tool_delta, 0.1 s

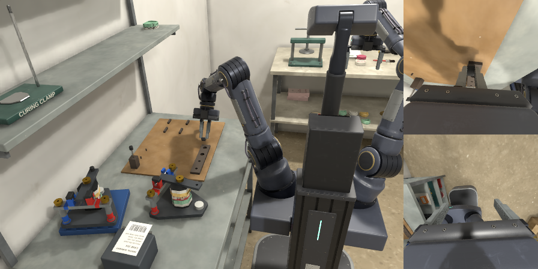R 633 488 1248, 0 100 0, 96 0 -27, 110. L -43 743 1185, -16 87 -47, 97 5 -25, 17. Base. Camera 799, -4 53 85, 100 7 0

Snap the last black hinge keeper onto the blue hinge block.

R500500500500500500500 L477497490497502495491 B500500500
